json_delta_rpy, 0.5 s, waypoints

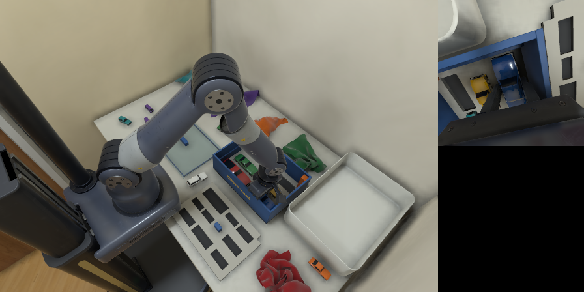R 403 -237 836, -4 1 -100, -100 0 4, 44. Base. Camera 25 -468 1690, 38 47 -80, 78 -63 -1

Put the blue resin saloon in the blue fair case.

{"arm": {"position": {"x": 0.3, "y": 0.6, "z": -2.7}, "grip": 0.54}, "base": {"forward": 0.2, "left": -0.1, "turn_left": 0.0}}
